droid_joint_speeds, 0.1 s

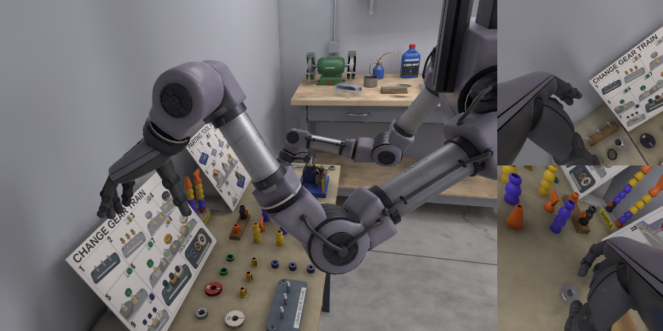R joints 20 13 79 40 -74 -49, 556 -294 23, -1 0 -100, 71 70 -1, 21, tips 16 21 108, 23 71 109, 5 43 74, -11 40 66, -27 38 60. L joints 54 27 96 28 -113 3, 593 425 437, 0 0 -100, -100 0 0, 96, tips 15 12 123, 26 -105 124, 5 -106 125, -16 -106 122, -40 -102 103. Torso joints 649. Base. Camera 272 868 759, 28 -85 -45, -96 -28 -8

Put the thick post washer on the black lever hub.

[0.02, -0.03, -0.24, 0.01, 0.17, -0.14, 0.77, 0.000, 0.000, 0.000, 0.000, 0.000, 0.000, 0.000, 0.000, 0.000, 0.000, 0.000, 0.000, 0.000, 0.000, 0.000, 0.00, 0.00, 0.00, 0.00, 0.00, 0.00, 0.00, 0.000, 0.000, 0.000, 0.000, 0.000, 0.000, 0.000, 0.000, 0.000, 0.000, 0.000, 0.000, 0.000, 0.000, 0.000, 0.000, 0.000, 0.000, 0.00]
